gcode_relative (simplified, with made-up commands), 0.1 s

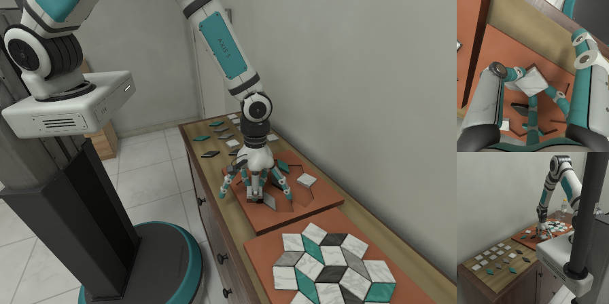R 556 -140 859, -2 -10 -99, 12 99 -11, 47, tips 0 -33 146, 93 -30 143, 19 25 146, -18 25 147, -93 -31 143. Base. Camera 486 -600 1315, 0 82 -57, 100 -5 -6

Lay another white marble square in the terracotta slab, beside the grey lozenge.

G91 G1 X-0.9 Y0.4 Z0.4 A-0.2 B-0.1 C0.2 S32.2
